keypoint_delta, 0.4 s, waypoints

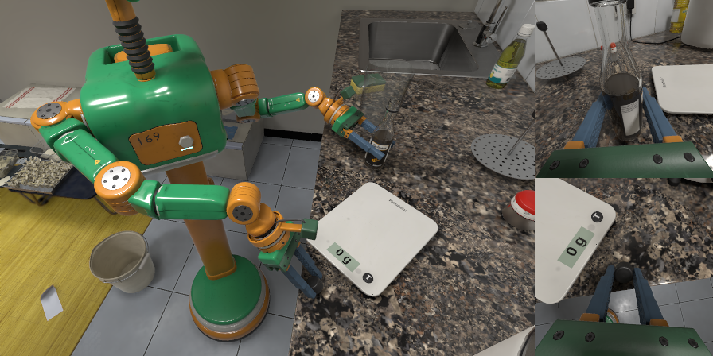R 61 552 234, 51 83 -23, -43 1 -90, 30. L 275 499 558, 71 27 -65, -67 0 -74, 50. Camera 1597, -4 73 68, 100 5 0

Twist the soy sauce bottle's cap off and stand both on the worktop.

R500501500507499515494499486 L501500500505499506493498491
